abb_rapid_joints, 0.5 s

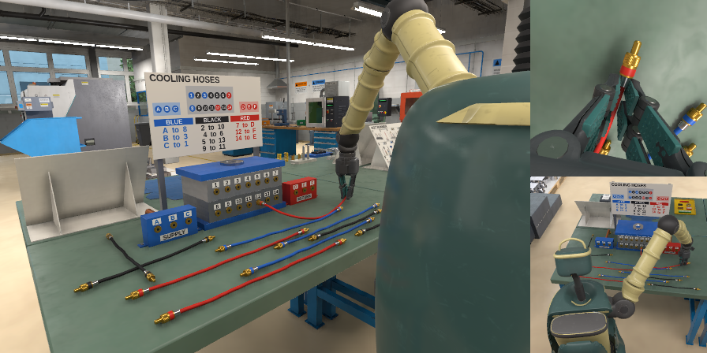R joints 150 30 -37 98 -6 -39 44, 561 -746 40, 0 -4 -100, -100 -8 0, 9. Torso joints 548. Base. Camera 73 458 391, 59 -78 -21, -80 -59 -3
MoveAbsJ [150.1,30.1,-37.2,97.9,-6.2,-39.3,44.0], vmax, fine, tool0;
g_MoveTo 9.2;
Set_torso [548.1];
Set_base [0.0,0.0,0.0];

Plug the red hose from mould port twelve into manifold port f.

MoveAbsJ [154.2,33.1,-32.3,97.5,-16.6,-41.8,23.9], vmax, fine, tool0;
g_MoveTo 5.0;
Set_base [0.1,0.0,0.0];
